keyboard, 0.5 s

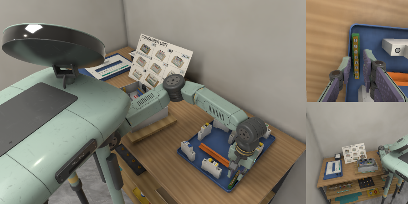R 297 774 496, 0 100 0, -74 0 68, 21. Base. Camera 829, -2 63 78, 100 4 0

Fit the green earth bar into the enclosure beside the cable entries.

> f11 x14
